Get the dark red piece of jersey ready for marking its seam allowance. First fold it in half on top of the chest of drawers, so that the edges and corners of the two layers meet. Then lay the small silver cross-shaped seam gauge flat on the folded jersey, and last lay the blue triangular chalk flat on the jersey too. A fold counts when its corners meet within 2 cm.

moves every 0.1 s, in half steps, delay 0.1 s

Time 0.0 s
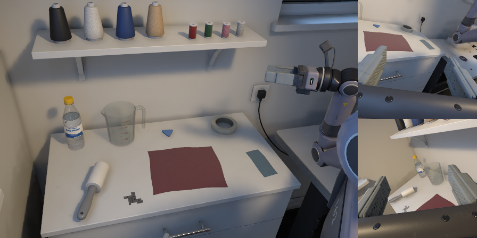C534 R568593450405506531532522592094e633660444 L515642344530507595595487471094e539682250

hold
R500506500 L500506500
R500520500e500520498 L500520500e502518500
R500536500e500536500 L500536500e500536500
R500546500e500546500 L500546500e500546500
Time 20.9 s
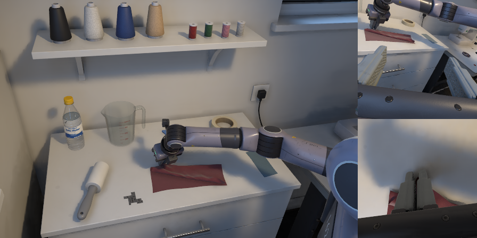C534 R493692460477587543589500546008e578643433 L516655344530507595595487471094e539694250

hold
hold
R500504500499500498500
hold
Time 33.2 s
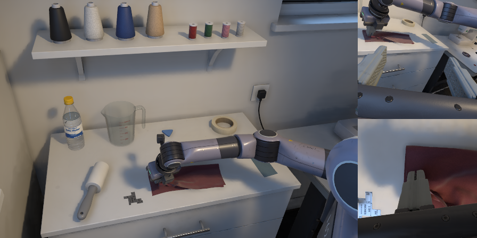C534 R491691435478588541588500547002e574643428 L515655344530507595595487471094e539694250

R500500502
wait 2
R502500500500500500516
hold
R500500500
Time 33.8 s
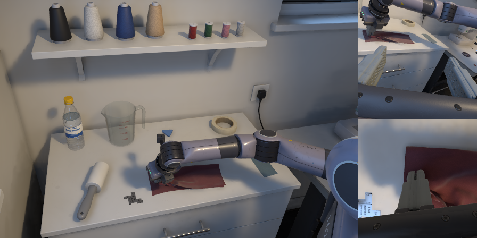C534 R491691436478588541588500547002e574643428 L515655344530507595595487471094e539694250

hold
hold
hold
R500494498498492500500
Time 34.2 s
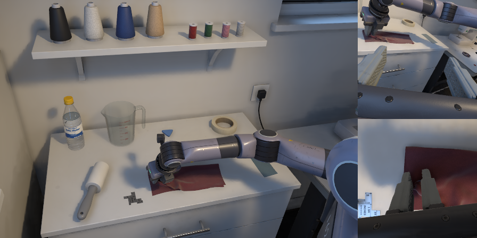C534 R491691436478588541588500547018e574643428 L515655344530507595595487471094e539694250

R500482494499480498500
R498472491499472498495
R496470491497466497500
R493476502497464497500
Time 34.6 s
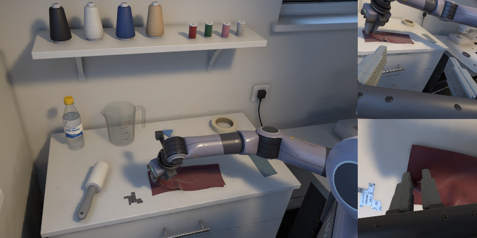C534 R491686434473589537580499560018e575642431 L515655344530507595595487471094e539694250

R488486515497462497500
R483494525497462497500
R482498529497464497500
R484502529499464498500
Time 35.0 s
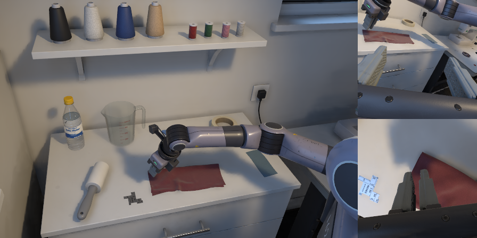C534 R488684438467591526560499580013e578640434 L515655344530507595595487471094e539694250

R486506523499462498500
R490516516497462495500
R494526507497462495500
R497530495497466497500
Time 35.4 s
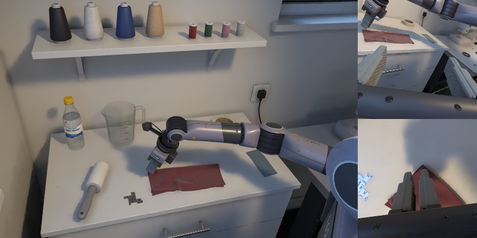C534 R486686442464592515536499593013e578640433 L515655344530507595595487471094e539694250

R502528484499472498500
R504520474499482498500
R505510464500492500500
R507502456
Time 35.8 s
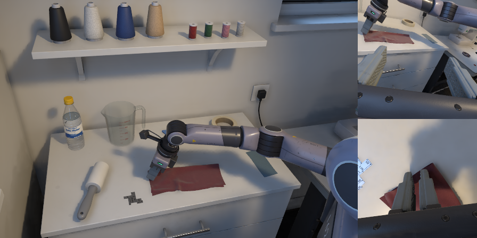C534 R486691438464593507519500598013e578643433 L515655344530507595595487471094e539694250

R507500454
R507500456
R507502456
R509502455
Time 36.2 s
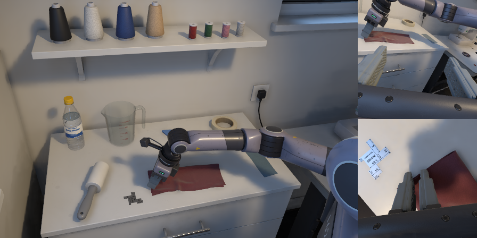C534 R487691429463593507519500598013e579644434 L515655344530507595595487471094e539694250

R507500454
R504488462500500500540
R495468470500500500540
R490452481500500500540
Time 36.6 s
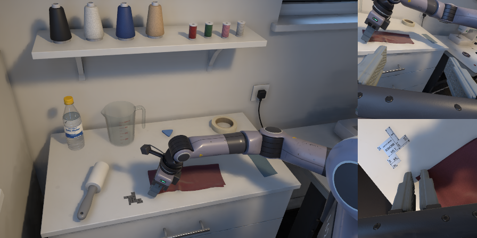C534 R489690420463593508519500598014e579644434 L515655344530507595595487471094e539694250

R488450489498500500537
R493462494
R496482499
hold
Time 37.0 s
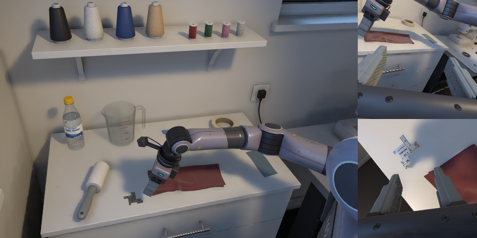C534 R487681418463593507519500598053e577640432 L515655344530507595595487471094e539694250

hold
hold
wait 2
R492500498501510502500
R485500494503522505500
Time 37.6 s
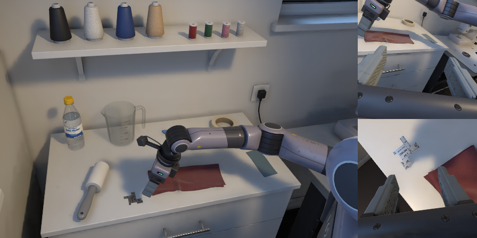C534 R487681418463593507520500598064e576639432 L515655344530507595595487471094e539694250

R479498493505528505500
R477500494505530505500
R477500494504532507500
R477500492504532507500
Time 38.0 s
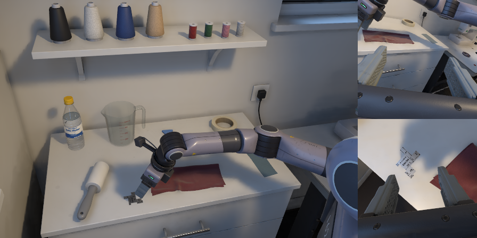C534 R482681416462591518540499592064e573638428 L515655344530507595595487471094e539694250

R477498492504530507500
R477498492503530505500
R477498494503532505500
R479498495504532507500
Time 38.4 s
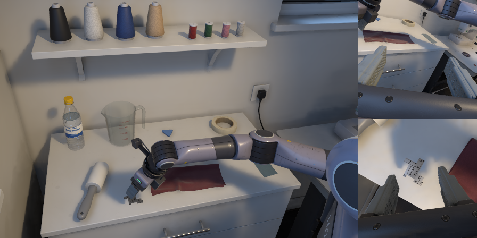C534 R477680415464589528560499580064e567637420 L515655344530507595595487471094e539694250

R481500493504528507500
R485500494503524505500
R491498496503514503500
R496498499
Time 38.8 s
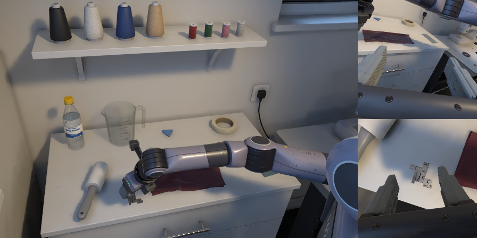C534 R473680414467586538575500567064e562636410 L515655344530507595595487471094e539694250

R500500502500500500500
hold
R500502500500500500460
R499510506500500500460
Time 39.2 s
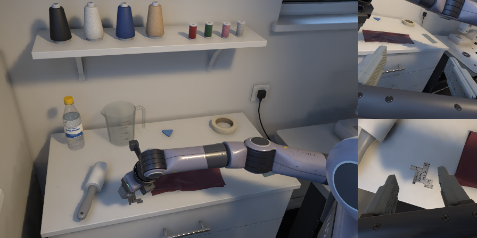C534 R473680414467586538575500566064e562636409 L515655344530507595595487471094e539694250

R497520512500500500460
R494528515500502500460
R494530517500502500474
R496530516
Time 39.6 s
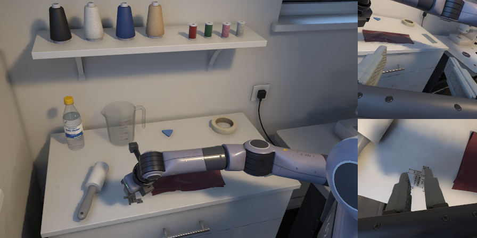C534 R472685416467586538576500565024e562637408 L515655344530507595595487471094e539694250

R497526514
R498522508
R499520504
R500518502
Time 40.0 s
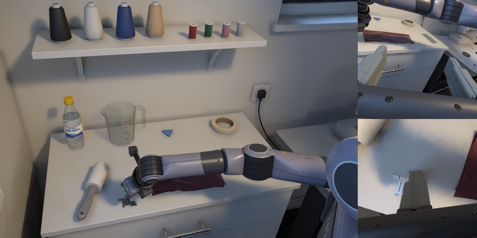C534 R472690418467586538576500565000e561640406 L515655344530507595595487471094e539694250

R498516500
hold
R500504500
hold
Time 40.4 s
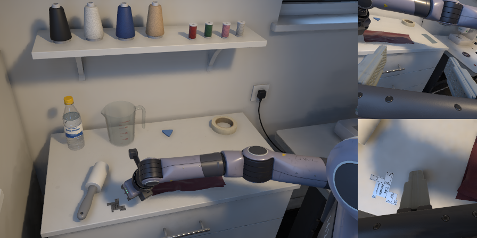C534 R471692419467586539576500565000e561641405 L516655344530507595595487471094e539694250

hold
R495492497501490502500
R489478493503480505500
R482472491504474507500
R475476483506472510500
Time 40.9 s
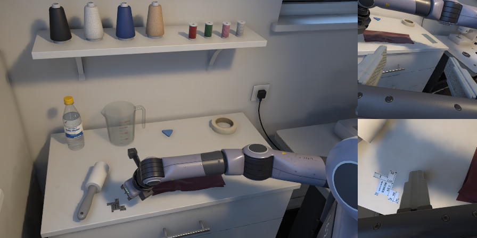C534 R470690418463585537571500571000e562641409 L515655344530507595595487471094e539694250

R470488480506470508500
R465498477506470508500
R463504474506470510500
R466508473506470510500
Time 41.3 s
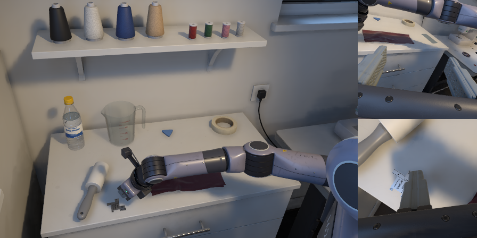C534 R464687414450581531554501584000e563641410 L515655344530507595595487471094e539694250

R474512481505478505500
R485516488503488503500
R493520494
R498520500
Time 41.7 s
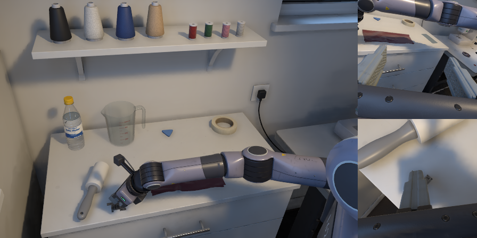C534 R458690409442577525540500592000e562642406 L515655344530507595595487471094e539694250

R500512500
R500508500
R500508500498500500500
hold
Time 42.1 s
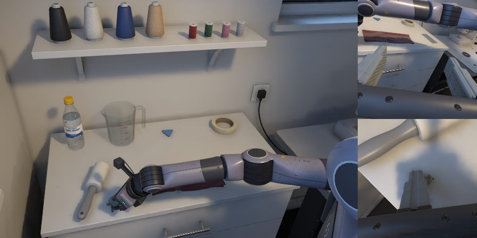C534 R458691409441577526539499592000e562643406 L516655343530507595595487471094e539694250

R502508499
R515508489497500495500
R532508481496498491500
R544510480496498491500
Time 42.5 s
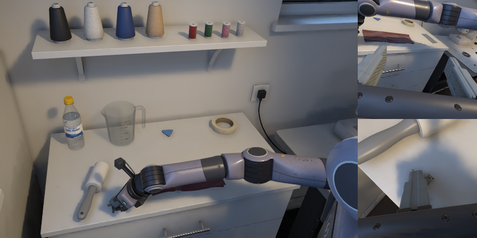C534 R460691408442578524539500592000e562644407 L516655343530507595595487471094e539694250

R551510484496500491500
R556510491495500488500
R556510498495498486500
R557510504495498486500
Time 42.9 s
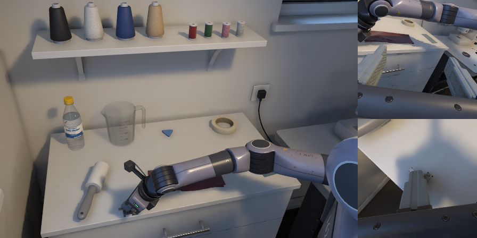C534 R470692405447582522538500593000e567644417 L516655343530507595595487471094e539694250

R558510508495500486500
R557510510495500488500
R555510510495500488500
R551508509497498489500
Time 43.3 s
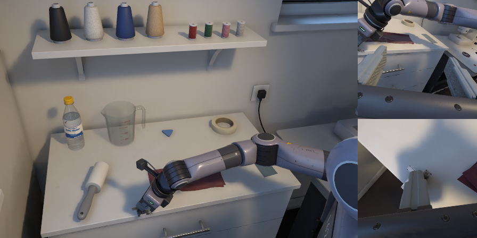C534 R482692406452586518536500593000e573645426 L516655343530507595595487471094e539694250

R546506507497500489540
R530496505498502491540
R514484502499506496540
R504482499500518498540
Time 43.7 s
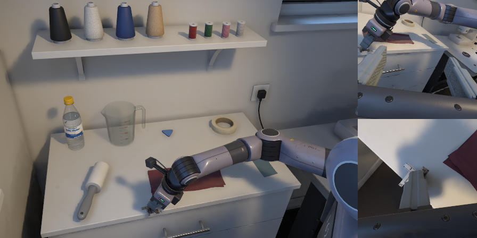C534 R489691408457589517537500593000e577645432 L515655344530507595595487471094e539694250

R503490497500528500540
R505498497500534500521
R506498500500536500500
R507498498500534500500
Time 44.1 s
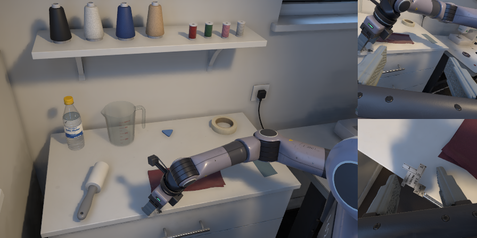C534 R490690407462589525555500583060e575643429 L515655344530507595595487471094e539694250

R505498497500534500500
R505500497500534500500
R507500496500534498500
R507500496500534498500
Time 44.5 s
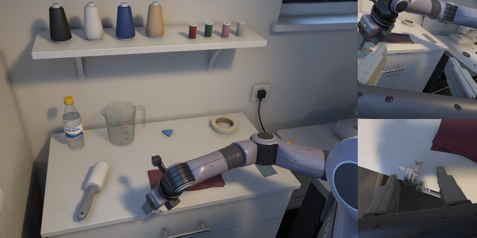C534 R491689407469589534575500567060e571643425 L515655344530507595595487471094e539694250

R507498496500534500500
R507498498500534500500
R507500496500534500500
R506500493502534500500
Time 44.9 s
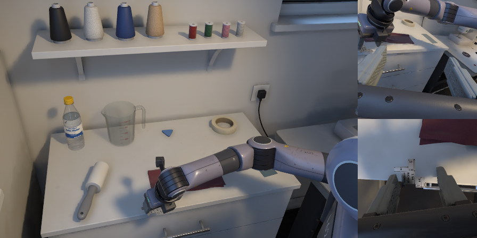C534 R493689406480589540589500545060e568643420 L515655344530507595595487471094e539694250

R507500496502532500500
R504500499500520500500
hold
R500500500
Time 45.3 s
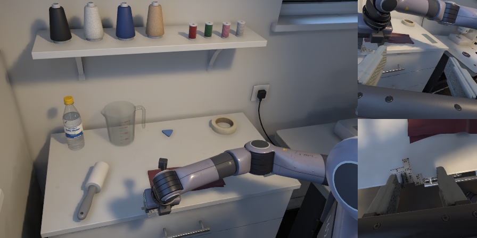C534 R494689405487589544596500528060e565643415 L515655344530507595595487471094e539694250

hold
hold
hold
R490508498500492500496
R483518494500484500500
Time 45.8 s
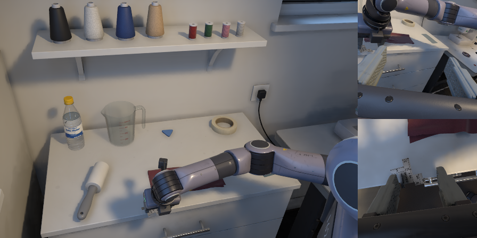C534 R494689405487589544596500529060e565643415 L515655344530507595595487471094e539694250

R487522495500486500500
R494518499
R498510500500498500500
hold
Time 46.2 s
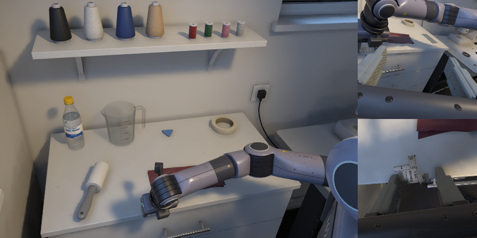C534 R491693404484589542593500536056e565644414 L515655344530507595595487471094e539694250

hold
R500502500500500500485
hold
hold
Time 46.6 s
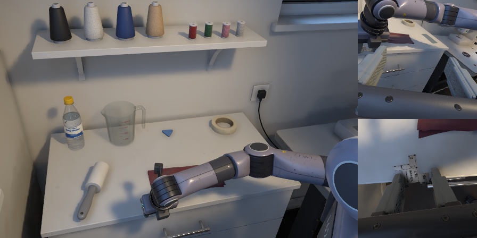C534 R491693404483589543593500536044e565644414 L515655344530507595595487471094e539694250

hold
R499486504500494500496
R499474512498488500500
R499466535498482500500
R504468559498476500500
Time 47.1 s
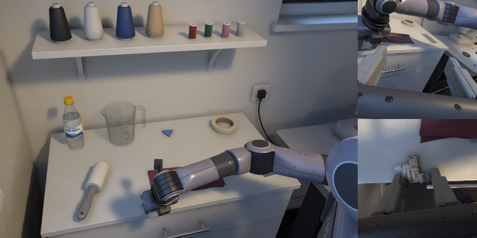C534 R491690406481589541591500542044e566643415 L515655344530507595595487471094e539694250

R521474571498470500500
R541484572499466498500
R561492569499464498500
R574498564499464498500
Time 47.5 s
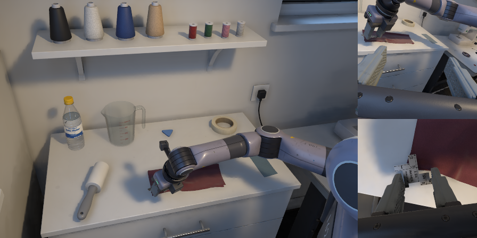C534 R497685421473590535579500562044e575641430 L515655344530507595595487471094e539694250

R581502564498464500500
R581502562499466498500
R578502559499466498500
R571504553499468498500
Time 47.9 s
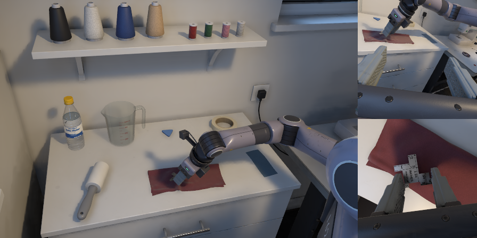C534 R514685434466590526560500580044e597642448 L515655344530507595595487471094e539694250

R552514540498478500500
R530526522498488500500
R512532509
R505530505500498498500
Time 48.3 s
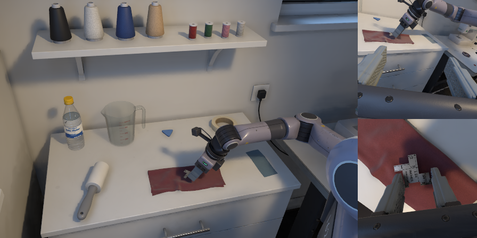C534 R524689441462591520547500588044e613642454 L515655344530507595595487471094e539694250

R501520502
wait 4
R500500500500500500510
hold
hold
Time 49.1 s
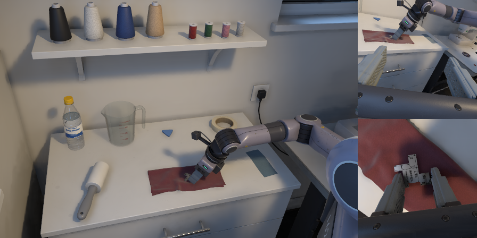C534 R524692442463591520547500588044e613644454 L515655344530507595595487471094e539694250

hold
hold
hold
R500496500
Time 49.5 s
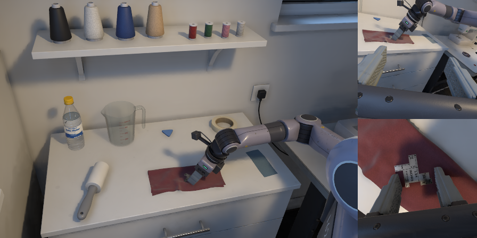C534 R524692442463591520547500588054e613644454 L515655344530507595595487471094e539694250

R500478502503504505500
R496458509504506507514
R485444533508508510500
R475444558511512513500
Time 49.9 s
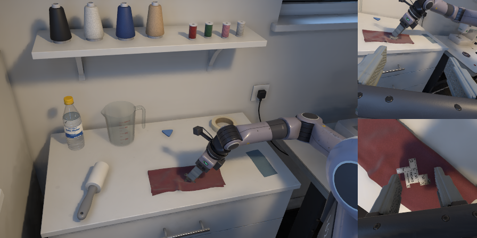C534 R523686443460589523549500587054e614642454 L515655344530507595595487471094e539694250

R467458580513514514500
R464478594511514515500
R462494602511512515500
R461504604513512516500
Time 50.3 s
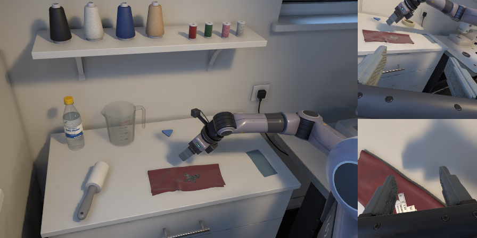C534 R516678461454582534558499581068e613640454 L515655344530507595595487471094e539694250

R462506602514514516500
R462506602513514516500
R462506602513514516500
R462506602513512516500
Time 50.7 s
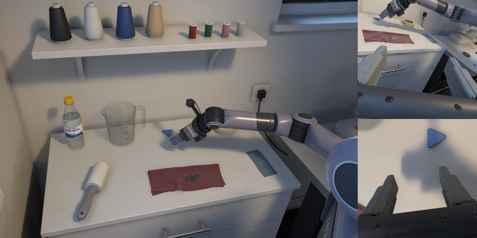C534 R508679483450573546566499575068e609642453 L515655344530507595595487471094e539694250

R462506600513512516500
R463504596513512514500
R470504577512510511500
R480502555508508508500
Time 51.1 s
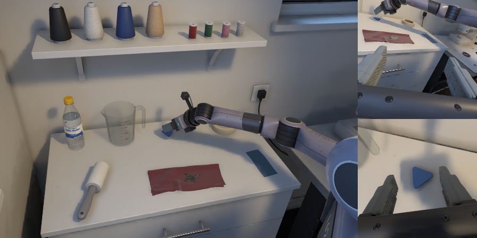C534 R500680504447564556573499569068e598644448 L515655344530507595595487471094e539694250

R491502529505504505500
R496500509
hold
hold
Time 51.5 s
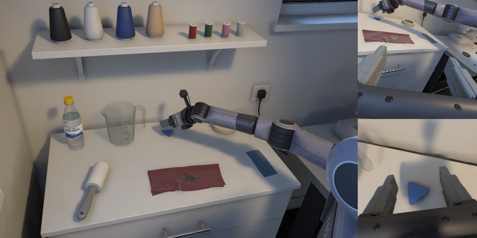C534 R498681510447560559574500567068e592644444 L515655344530507595595487471094e539694250

hold
hold
hold
R500502498
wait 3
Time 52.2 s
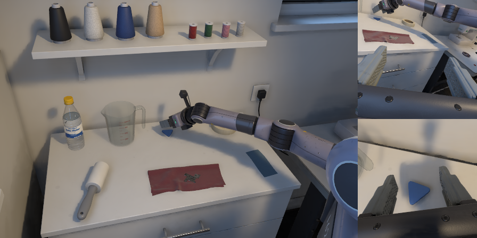C534 R498681509447560559574500567068e592644444 L515655344530507595595487471094e539694250

R500518500500502500494
R500534498
R499540496
R499536498
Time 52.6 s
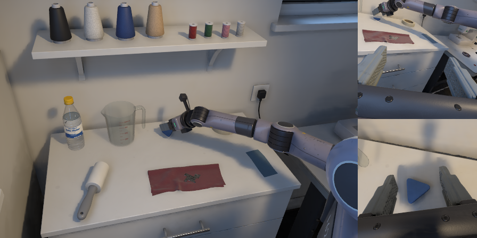C534 R498685509447560560575500566062e591645444 L515655344530507595595487471094e539694250

R499532498
R500524498
R502512500
R500504500
